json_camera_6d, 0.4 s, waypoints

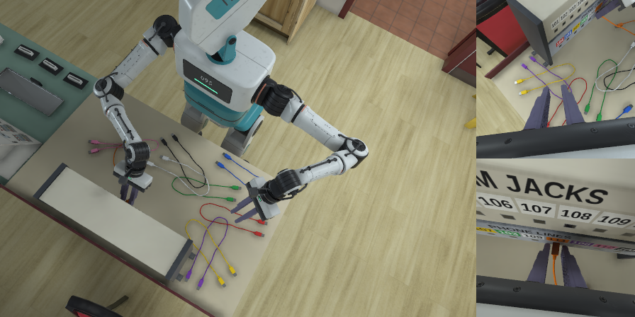R -421 163 1203, -36 71 60, -86 -50 7, 24. L -3 194 1084, -57 49 66, -40 -87 30, 24. Base. Camera 2099, 13 -37 -92
{"right": {"position": [-0.421, 0.163, 1.203], "rotation": [-0.351, 0.493, -0.796, -0.865, -0.497, 0.073], "gripper": 0.024}, "left": {"position": [-0.003, 0.194, 1.084], "rotation": [-0.717, 0.097, -0.690, -0.403, -0.866, 0.297], "gripper": 0.024}, "base": [0.000, 0.000, 0.000]}

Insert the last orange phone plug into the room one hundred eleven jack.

{"right": {"position": [-0.416, 0.152, 1.195], "rotation": [-0.352, 0.495, -0.795, -0.864, -0.498, 0.072], "gripper": 0.024}, "left": {"position": [-0.003, 0.194, 1.084], "rotation": [-0.717, 0.097, -0.690, -0.403, -0.866, 0.297], "gripper": 0.024}, "base": [0.000, 0.000, 0.000]}
